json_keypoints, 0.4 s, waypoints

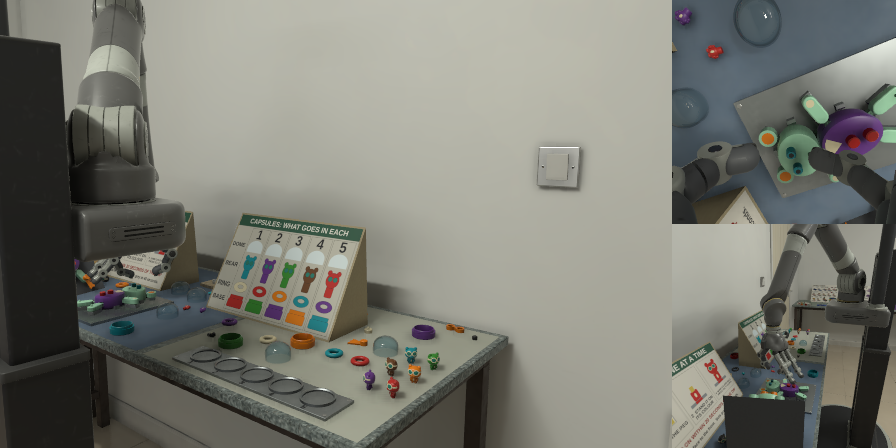R 328 409 83, 0 1 -100, -94 34 0, 44, tips 0 -35 157, 30 121 161, 0 33 160, -30 124 157. Base. Camera -376 -929 441, 73 67 -15, 67 -74 1
{"arm": {"points": [328.6, 408.4, 202.5, 358.5, 398.1, 82.4, 298.2, 419.9, 82.6], "thumb": [0.0, -34.5, 157.3], "index": [30.3, 120.6, 160.7], "middle": [0.0, 32.9, 159.9], "ring": [-30.3, 124.5, 157.3]}, "base": [0.0, 0.0, 0.000]}

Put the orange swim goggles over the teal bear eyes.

{"arm": {"points": [349.1, 260.5, 210.7, 380.0, 249.5, 90.6, 317.3, 272.3, 90.9], "thumb": [0.0, -35.8, 157.6], "index": [30.3, 125.0, 157.2], "middle": [0.0, 33.5, 159.9], "ring": [-30.3, 124.7, 157.1]}, "base": [-0.1, 0.0, 0.000]}
